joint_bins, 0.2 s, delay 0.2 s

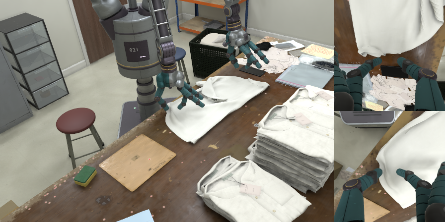R joints -50 78 -25 94 23 24 -70, 566 206 816, 2 0 -100, 1 100 0, 48, tips 0 -39 232, 37 164 207, 0 37 234, -37 162 208. L joints 56 32 -17 131 -32 -17 3, 257 658 863, 20 17 -97, -74 -62 -26, 53, tips 0 42 232, 37 -164 207, 0 -39 235, -37 -164 207. Torso joints 228. Camera 1999 247 1851, -80 -4 -60, 2 99 -10

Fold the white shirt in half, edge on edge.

131 127 130 124 126 131 125 61 128 128 128 128 128 128 128 128 128 128 128 128 128 128 128 128 128 128 128 67 128 128 128 128 128 128 128 128 128 128 128 128 128
